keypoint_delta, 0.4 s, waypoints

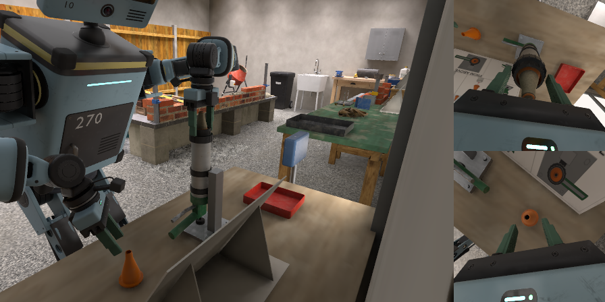R -243 429 549, 41 90 12, 29 0 -96, 50. L -68 219 813, 0 100 -1, 52 1 85, 72. Base. Camera 558, 1 33 94, 100 -4 0

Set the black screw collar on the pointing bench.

R500500500 L500500500486500476514500523 B500500500
